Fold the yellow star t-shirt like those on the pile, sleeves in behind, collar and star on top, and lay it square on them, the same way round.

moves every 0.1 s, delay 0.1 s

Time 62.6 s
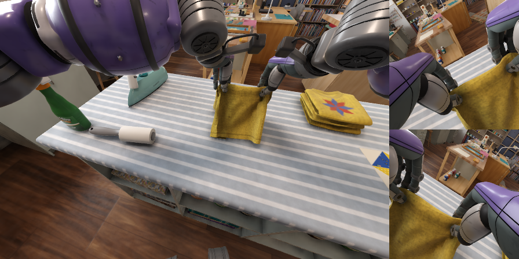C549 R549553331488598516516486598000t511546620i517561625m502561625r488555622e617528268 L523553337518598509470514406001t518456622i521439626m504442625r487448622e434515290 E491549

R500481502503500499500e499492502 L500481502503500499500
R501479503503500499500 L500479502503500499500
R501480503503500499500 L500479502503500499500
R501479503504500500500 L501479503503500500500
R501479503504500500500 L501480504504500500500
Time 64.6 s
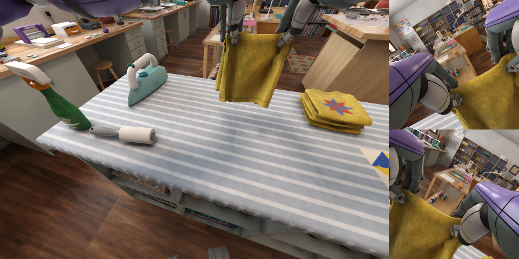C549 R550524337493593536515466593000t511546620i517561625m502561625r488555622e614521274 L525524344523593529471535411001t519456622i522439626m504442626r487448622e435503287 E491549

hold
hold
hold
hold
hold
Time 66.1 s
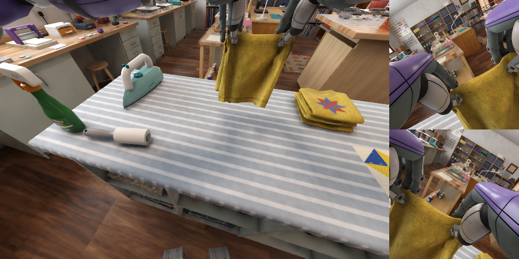C549 R550524337493593536515466593000t511546620i517561625m502561625r488555622e614521274 L525524344523593528471535411001t519456622i522439626m504442626r487448622e435503287 E491549

B500469441
B499466435
B499463431
Lt502467480 B500463430
B500464432
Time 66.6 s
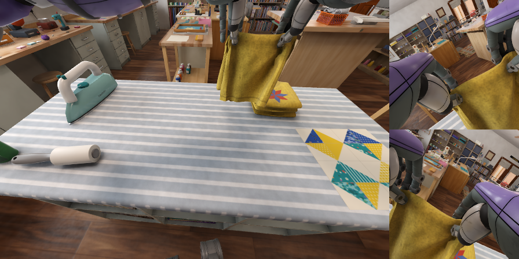C549 R550524337493593536515466593000t511546620i517561625m502561625r488555622e614521274 L525524344523593528471534411000t519456622i522439626m504442625r487448622e435503287 E491549

B500466434
B500470442
B500474450
B500479459
B500485471
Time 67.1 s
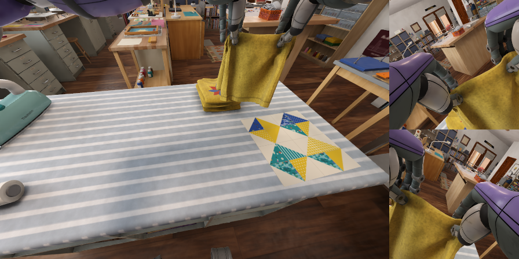C549 R550524337493593536515466593000t511546620i517561625m502561625r488555622e613521274 L525524344523593528471534411000t520456622i522439626m504442625r487448622e435503287 E491549

B500491484
hold
hold
hold
hold
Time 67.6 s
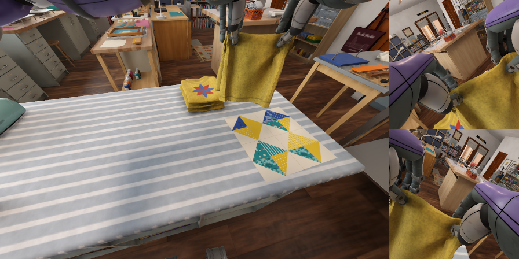C549 R550524337493593536515466593000t511546620i517561625m502561625r488555622e614521274 L525524344523593529471534411000t520456622i522439626m504442625r487448622e435503287 E491549

hold
hold
hold
hold
R500500500
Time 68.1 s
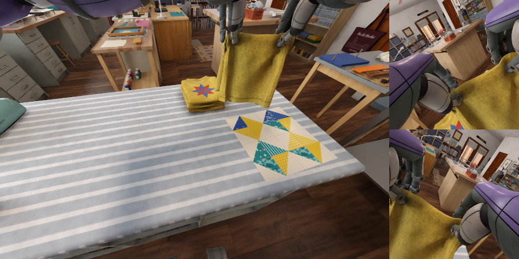C549 R550524337493593536515466593000t511546620i517561625m502561625r488555622e614521274 L525524344523593529471535411000t520456622i522439626m504442625r487448622e435503287 E491549

hold
hold
hold
hold
hold
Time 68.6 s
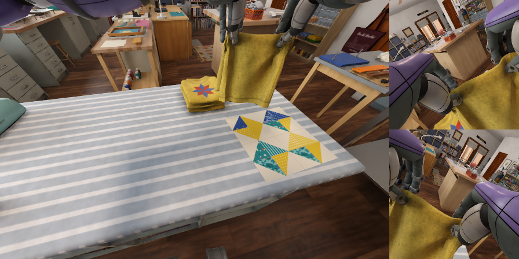C549 R550524337493593536515466593000t511546620i517561625m502561625r488555622e613521274 L525524344523593529471534411000t520456622i522439626m504442625r487448622e435503287 E491549

hold
hold
hold
hold
hold
hold
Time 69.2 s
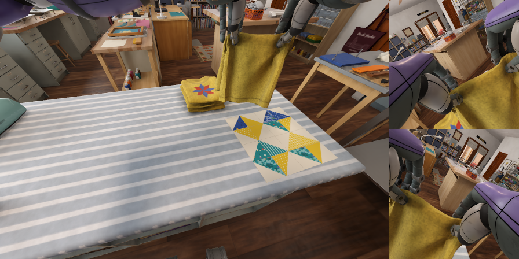C549 R550524337493593536515466593000t511546620i517561625m502561625r488555622e613521274 L525524344523593529471534411000t520456622i522439626m504442625r487448622e435503287 E491549

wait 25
R497500504501499500500 L497500503501499500500
R494499508502497500500 L494499506502497500500
R491499512502496500500 L491499508502496500500
R491499513502497500500 L490499509502497499500
R491499513503497499500 L490499510503497499500
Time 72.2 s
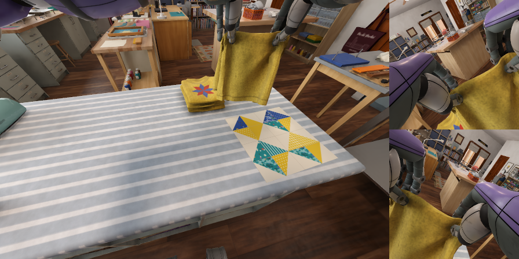C549 R547524340492593537512464593000t511546620i517561625m502561625r488555622e612521275 L523524346522592531474536410000t520456622i522439626m504442625r487448622e434503287 E491549

R490499514503496499500 L489499511503496499500
R490499515503495500500 L489499512503495500500
R490499517503495500500 L489499512503495500500
R489499518504495500500 L488499513504495500500
R489499518504496500500 L487499514504495500500
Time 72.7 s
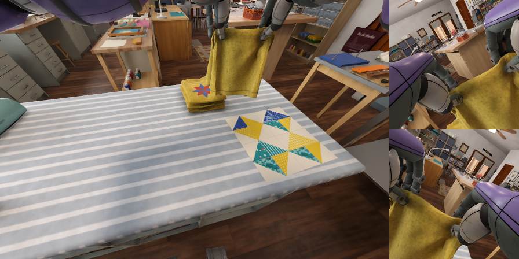C549 R542523348490591541505460591000t511546620i517561625m502561625r488555622e609522280 L517523352521591537481541411000t520456622i522439626m504442625r487448622e432505287 E491549

R488500519504495500500 L487500515503495499500
R488500520504495500500 L487500516503495499500e497500499
R488500521504495500500 L487500517504495500500
R488499522505495500500e492500508 L487499517505495500500
R488500522505495500500t509529483 L488500517504496500500
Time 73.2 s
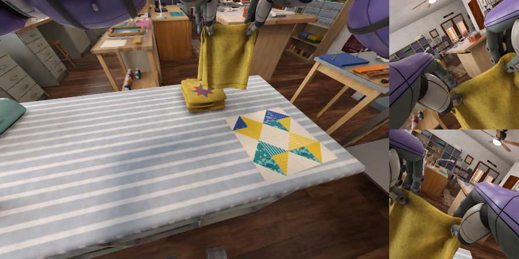C549 R536523359486588545497454589000t511546620i517561625m502561625r488555622e605524284 L510523360518588544489547412000t520456622i522439626m504442625r487448622e430505286 E491549

R488499523505495500500 L488500518504495500500
R488501523504496501500 L488501519504495500500
R489500523504496501500 L489500519504495500500
R488500524504495501500 L488500520504495500500
R488500526505495500500 L488500521505495500500
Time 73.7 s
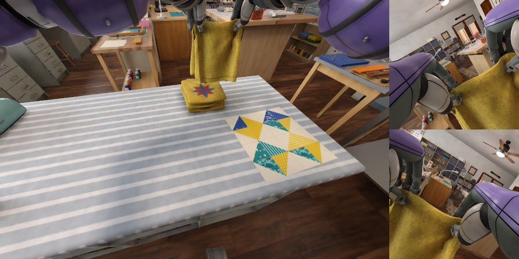C549 R530523371482585550490448585000t511547620i517561625m502561625r488555622e600525289 L504523370514585552496552415000t520455622i522439626m504442625r487448622e431508287 E491549

R488501526505495500500 L488501521505495501500e504503502
R488501526505495501500 L488502522505495501500e505503502
R489501526505495501500e487502509 L489501522505495501500r500501500e508503503
R489502527505496501500e487501509 L489502523504495500500
R489501527505496501500 L489501523504496500500
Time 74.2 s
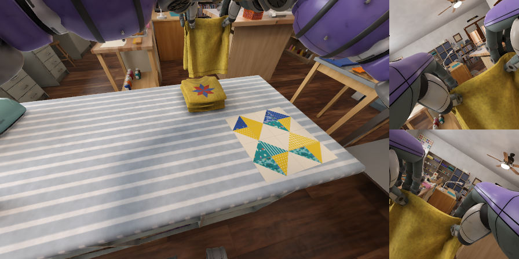C549 R523523384477580555483441579000t511547620i517561625m502561625r488555622e593527295 L498523381508580559503559419000t519455622i522439626m504442626r487448622e434510289 E491549

R489502526504496501500 L489502523504496500500
R490502526504496501500i503475489 L491501522505496501500
R492503524504497501500 L492503521504497501500
R493503523504498501500 L493503520504498501500e510505503
R494502522503499501500m503485494 L493503520e511504503
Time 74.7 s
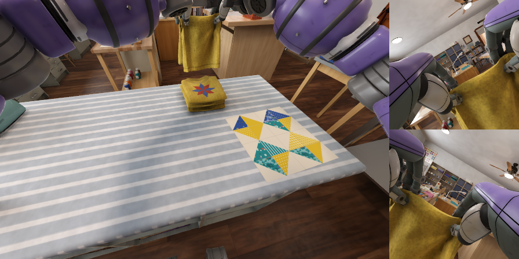C549 R518524398472576558478436573000t512547620i518561625m502562626r488555622e585528299 L493523393503576565508564424000t519455622i522438626m504442626r487448622e439513291 E491549

R495503521503500501500 L495504520503499500500e514503503
R496506520503500500500 L495506520503499500500
R496507519502500500500m501485493 L496506519
R496505517502500501500 L496506517502500501500
R497509514502500501500 L497509514502500501500
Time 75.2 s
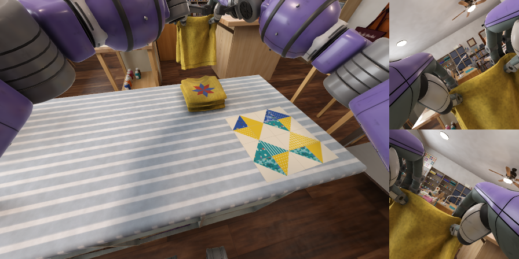C549 R515525408471573561478432570000t512547620i519561625m504562626r488555622e576528303 L490525402502573568508567427000t519455622i522438626m504442626r487448622e446515292 E491549

R499510510 L498510510502500500500
R499510506501500500500 L499510506502500500500
R499510504501500500500 L500510504
R499511502502500500500 L499511502
R500512502 L499512502501500500500
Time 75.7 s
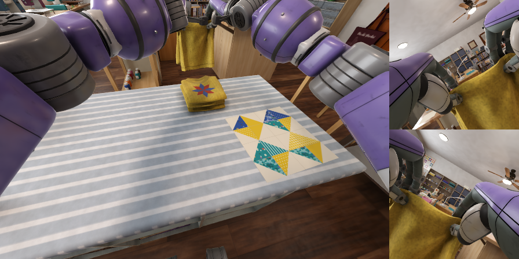C549 R514530413470572563478431569000t512547620i519561625m504562626r488555622e572530305 L489530408501572570508570429000t519455622i522438626m504442626r487448622e450519293 E491549

R500512501 L499512501
R500511501 L500512501
R500512500 L500512501
R500511500 L500510501501500500500
R500506500 L500506500
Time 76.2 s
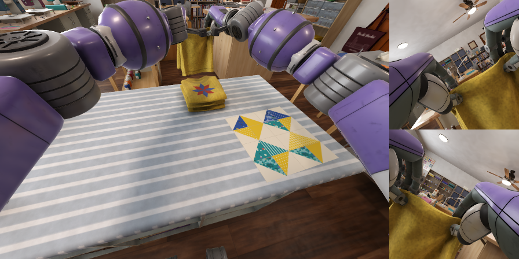C549 R514537414470571564478430568000t512547620i519561625m504562626r488555622e572534305 L489537409501571570507570429000t519455622i522438626m504442626r487448622e450523293 E491549

hold
hold
hold
R500500500
hold
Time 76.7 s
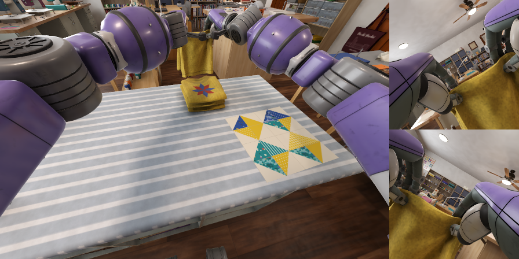C549 R514538414470571564478430568000t512547620i519561625m504562626r488555622e572535304 L489538409501570571508571430000t519455622i522438626m504442626r487448622e449524294 E491549

hold
hold
hold
hold
hold
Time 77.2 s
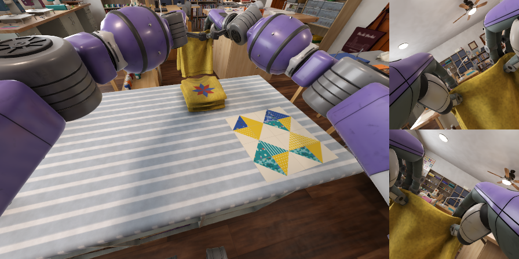C549 R514538414470571564478430568000t512547620i519561625m504562626r488555622e572535304 L489538409501571571508571430000t519455622i522438626m504442626r487448622e450524293 E491549

hold
hold
R501501496 L501501496
R502502492 L501502492
R503502489e512504495 L502502489
R503502488e513504494 L502502488
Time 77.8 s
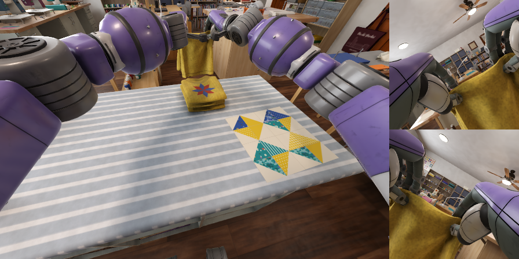C549 R514539412470571564478430568000t512547620i519561625m504562626r488555622e574537304 L489539407501570571508571430000t519455622i522438626m504442626r487448622e448524293 E491549

R503503486e513505495 L503503486
R504504485 L502504485
R503503484 L503503484
R503503483 L504503483e488498498
R504504482501500500500 L504504483e489497498
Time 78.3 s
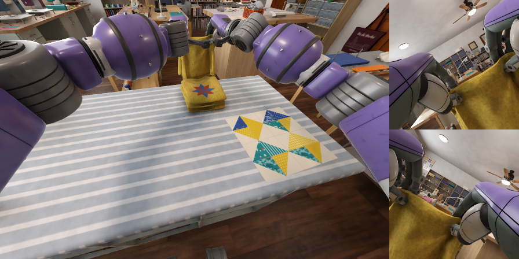C549 R516541405470571564478430568000t512547620i519561625m504562626r488555622e581540301 L491541399501570571508571430000t519455622i522438626m504442626r487448622e441525293 E491549

R504504482 L504504482
R505506481 L504505481501500500500
R504505481501500501500 L504505480
R504506481501500501500 L504506481501500500500
R504508481502500501500 L504508481501500500500
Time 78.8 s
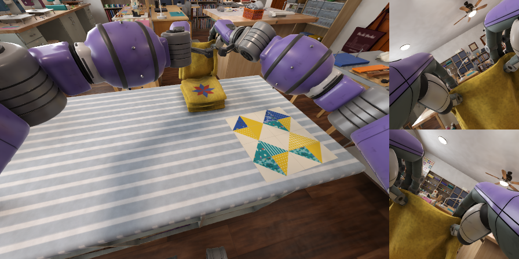C549 R518543396470570565479429567000t512547620i519561625m504562626r488555622e588545296 L493543391501570572508572431000t519455622i522438626m504442626r487448622e435525291 E491549

R504509482 L504510483502500501500
R504511483502500500500 L504511483502500501500e494503498
R503512483502499500500 L504512483502500501500
R503512483503499501500 L503512484503500500500
R503513484 L503514485502499500500
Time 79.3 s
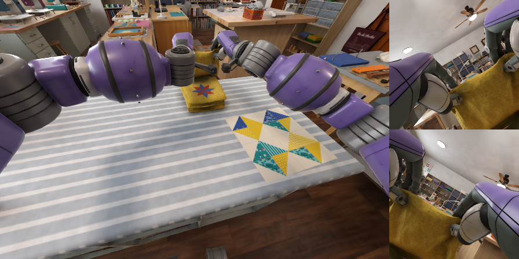C549 R520548386469567568479426564000t512547620i519561625m504562626r488555622e594552290 L495548381500567574507574433000t519455622i522438626m504442626r487448622e431528290 E491549

R503513485502500500500 L503513485502499501500
R503512486502500500500e509509489 L504511485502500501500
R503512486503500501500e508509489 L503511486503500501500
R503512486503500501500 L503511487
R503510488 L502511488502500500500
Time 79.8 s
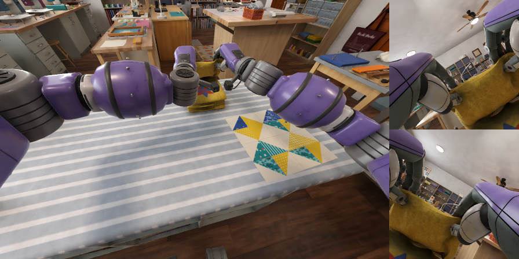C549 R521554379469563571480423560000t512547620i519561625m504562626r488555622e599557284 L496554373499563577506577437000t519455622i522438626m504442626r487448622e429533290 E491549

R503510489502500500500 L502511489502500500500e499505499
R502509490502500500500 L502509490502500500500
R502509491502500500500 L502508491502500501500
R502507493 L501509492
R501505496501500501500 L500505496501500500500
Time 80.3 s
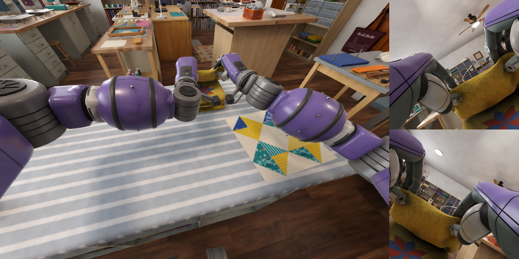C549 R522559373469561573480421558000t512547620i519561625m504562626r488555622e601562279 L497559368499561579505579439000t519455622i522438626m504442626r487448622e429537289 E491549

hold
hold
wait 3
L500499500
hold
hold
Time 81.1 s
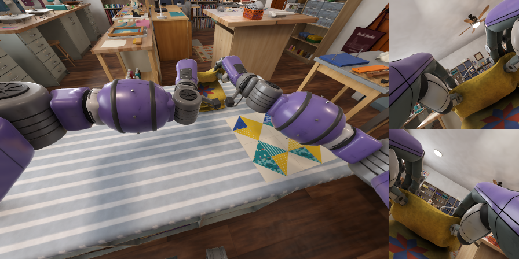C549 R523560373468560573481420557000t512547620i519561625m504562626r488555622e601563277 L497560367499560580506580440000t519455622i522438626m504442626r487448622e428538289 E491549

hold
R500502497 L500502497
R500504495 L500504495
R500506492499500499500 L500507492499500500500
R501507491 L500507491
R501509490498500500500 L500508490499500500500
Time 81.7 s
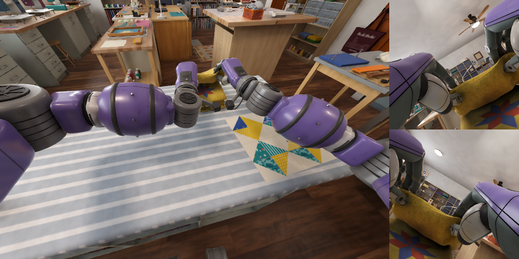C549 R523562370469561573481421558000t512547620i519561625m504562626r488555622e602564276 L497562365499561579506579439000t519455622i522438626m504442626r487448622e428539289 E491549

R501509490498500500500 L501509490498500500500e500502500
R502509490 L501510489e500502500
R502510489498500499500 L502510489498500499500
R502509489 L502510490
R502509490498500500500 L502509490498499500500
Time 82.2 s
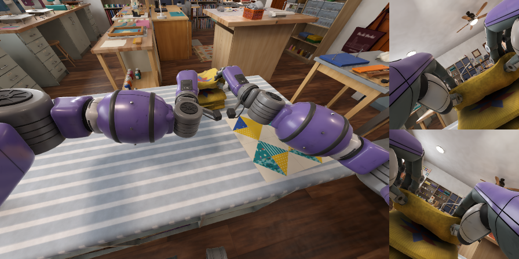C549 R523566365469563571480423560000t512547620i519561625m504562626r488555622e604565273 L498567359500564577506577437000t519455622i522438626m504442626r487448622e427540288 E491549

R502508491 L502508491
R502508491498500500500 L502508491498500500500
R502507492 L501507492
R502506494 L501506494499500499500
R501504497 L501503497
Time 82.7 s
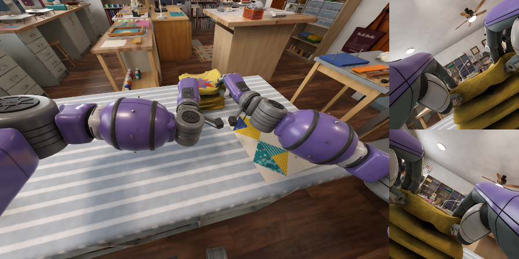C549 R524571360469565569480424562000t512547620i519561625m504562626r488555622e606566269 L499570355500565576506576435000t519455622i522438626m504442626r487448622e427543288 E491549

hold
hold
R500500500
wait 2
R501500499 L501501499
R502500498501500500500 L501501498501500500500
R502501497 L502501497502500501500
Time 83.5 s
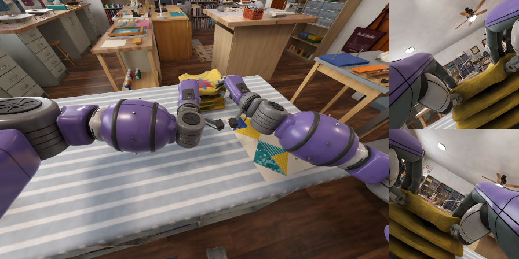C549 R525571360469565569480424562000t512547620i519561625m504562626r488555622e607566269 L499571354500566576507575435000t519455622i522438626m504442626r487448622e428544288 E491549

R502501497502500500500 L502500497502500501500
R502500497 L503500497e502499501
R502500497 L502500497501500500500e502498501
R502500498501500500500
L500500500501500500500
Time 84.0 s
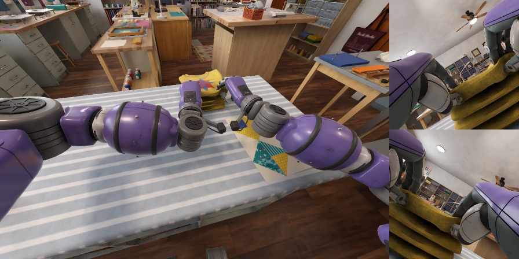C549 R526571358469564571480423561000t512547620i518561625m504562626r488555622e607566267 L500571353500563577506577437000t519455622i522438626m504442626r487448622e429544288 E491549

hold
hold
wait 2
Ri501475489 L500500499i497528487m501514493
R500499499t506516492i502484494m501492496r500505500 L500499499t499481490i498518492m501506496r500493501
Rt503489502i501503499m500507499r500516500 L500499499t497508500i499498498m500491499r500485500
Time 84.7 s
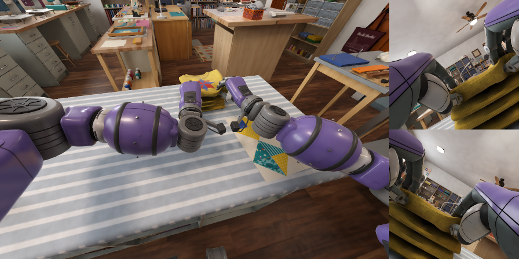C549 R526571358469563571480422560000t514547620i522561626m504562626r488556622e607567266 L500571353500563578506577437000t519455622i522438626m504441626r487448622e429544288 E491549

R500498499t501470504i498517500m500515499r500520500 L500498499t496529503i499484499m500485499r500474500
R500498499t501466504i498519500m500517499 Lt496532503i499482500m500483500r500481499
R500498499t500474502i499515500r500511499 L500498499t498526501i499484500m500486500r500487499
R500499499t500490500i500505500m500505500 Lt498523501i500495500m500493500
R501499499t500499500 L500502499
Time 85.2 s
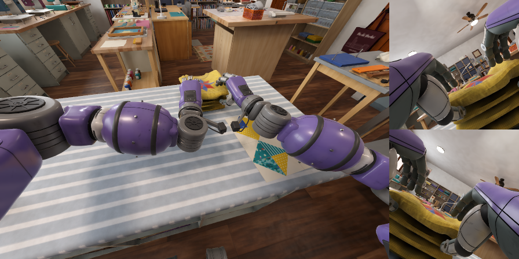C549 R526571358469563571480422560051t515513624i521580625m504579625r487578622e608566266 L500570352500563578506578437047t515482624i521420625m504421625r487422622e429544288 E491549

R501498499i500499500r500501500 Lt500501500
Ri500499500 L501498499t500495500
R500499499 L501498499
R500499499 L500498499
R500498499 L500499499
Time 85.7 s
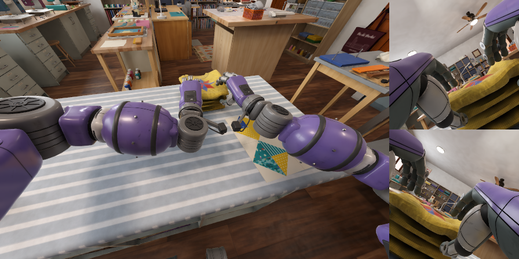C549 R526570357469563571480422560051t515514624i521579625m504580625r487580621e608566266 L501570352500563578506578437052t515487624i521420626m504420625r487420621e429544288 E491549

R501498499 L500498499
hold
R500499498 L501498498
R500498495e504495499 L501499495
R502498492 L501498491
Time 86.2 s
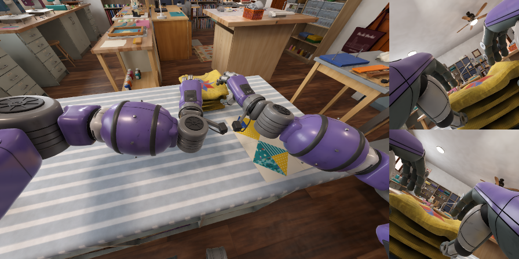C549 R526569356469563571480422560051t515514624i521579625m504580625r487580621e609565266 L501569351500563578506578437051t515486624i521420626m504420625r487420621e429544288 E491549

R504497488 L501497487
R506495484 L501495483e501496501
R508491480498500500500 L500492479498500500500
R511487479496500500500 L497487476496500499500
R514482481493500499500 L489481476493500498500
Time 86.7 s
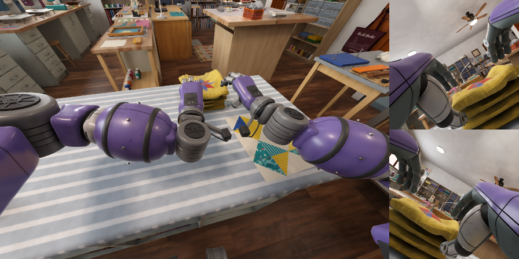C549 R529566348469564570480423561051t515514624i521579625m504580625r487580621e613560262 L501566343500564577506577436051t515486624i521420626m504420625r487420621e428542288 E491549

R518478484491500498500 L481476476491500498500
R523472490489500497500 L471473479490500498500e470480488
R525472495488500497500 L465472483489500498500e463476483
R527471500488500497500 L461471486488500498500e461476478
R527473502488500498500 L460472487488499498500e459478474
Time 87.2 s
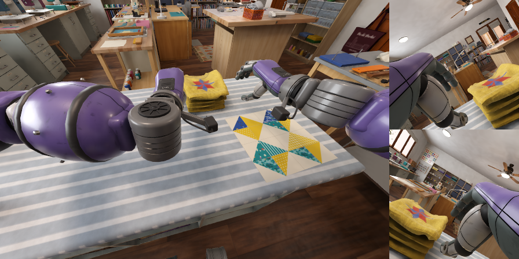C549 R540554342472576558477436573051t515514624i521579625m504580625r487580621e622540256 L488554331503576565509564424051t515486624i521420626m504420625r487420621e415535283 E491549

R526474503489500498500 L461474489489499498500
R522479503490500498500 L465479491490500498500
R515487503492500499500 L474487494492500498500
R510491502494500499500 L483492497494500499500
L492496499
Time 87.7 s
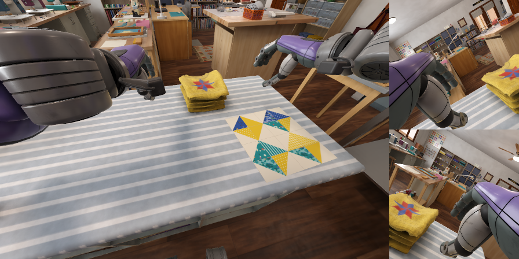C549 R551544343474586544476450583051t515514624i521579625m504580625r487580621e624531252 L471544326506586551511550414051t515486624i521420626m504420625r487420621e398527270 E491549

L497498500499500500500
hold
hold
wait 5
Rt504502500i500504500
Rt529518498i501519498m500512502r500504501
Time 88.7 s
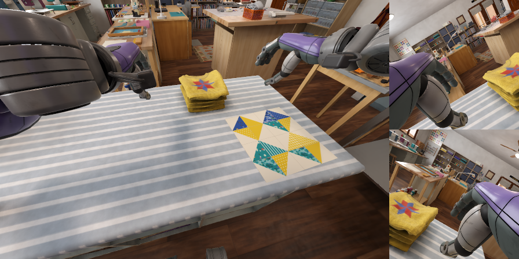C549 R552543343475587543475451584051t515514624i521579625m504580625r487580621e624531252 L470543326506587549511549413051t515486624i521420626m504420625r487420621e396526268 E491549

Rt550540486i503542490m500538500r499520500
Rt548560468i505549480m500558487r497542493
Rt519567456i504538478m500555477r496553480
Rt489554462i503520485m500534479r496541478
Rt486529479i501509492r498521484
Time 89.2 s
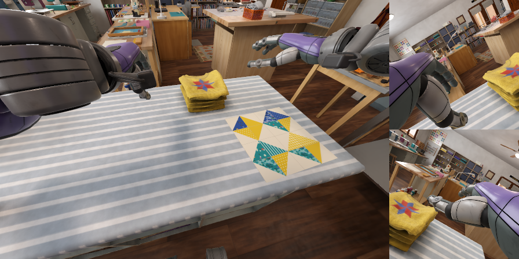C549 R552543343475587543475451584046t574573595i525631608m504637615r485622615e624531252 L470543326506587549511549413051t515486624i521420626m504420625r487420621e396526268 E491549

Rt492510492i501506493m500506494r499508492
Rt495503499
R497501503t495502500i500503497
R491503508500502500500
R486505513500504499500
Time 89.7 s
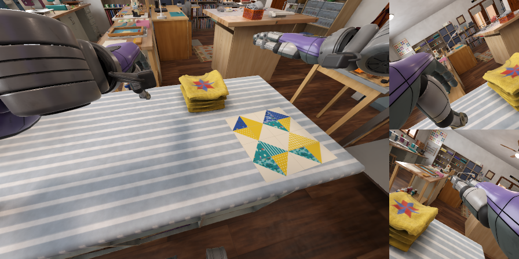C549 R551544344475587543475451584030t557603575i527643597m504654602r482644598e624531253 L470543326506587549511549413051t515486624i521420626m504420625r487420621e396526268 E491549

R483506516500505499500
R482508518500505499500
R480510519500505498500
R479512520501506498500
R478514520501506498500
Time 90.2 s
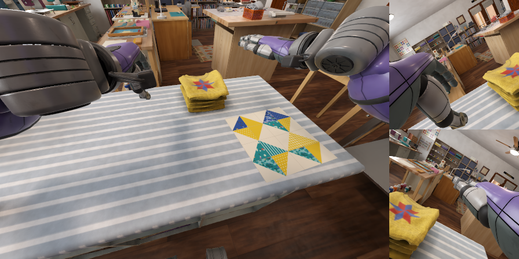C549 R543547352480587544481452586030t555604575i527644597m504654602r482644598e616543269 L470543326506587549511549413051t515486624i521420626m504420625r487420621e396526268 E491549

R477516520501506498500
R476518521501506498500e472516527
R477519521501506498500
R477520521501506498500
R478520520501506498500
